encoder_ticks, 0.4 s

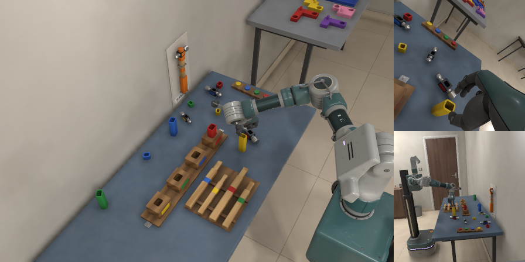R joints 94 53 -111 90 -115 98 -46, 548 -368 134, 1 0 -100, -9 -100 0, 38, tips 15 20 124, 23 73 125, 6 73 125, -10 40 67, -21 39 60. Torso joints 619. Base. Camera 90 587 1304, 40 -54 -74, -83 -55 -4
3119,2647,785,3070,744,3159,1530,38,15,20,124,23,73,125,6,73,125,-10,40,67,-21,39,60,619,0,0,2048

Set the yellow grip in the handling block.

3072,2628,778,3043,730,3122,1555,36,15,22,124,23,71,125,6,71,125,-10,40,67,-21,39,60,619,0,0,2048
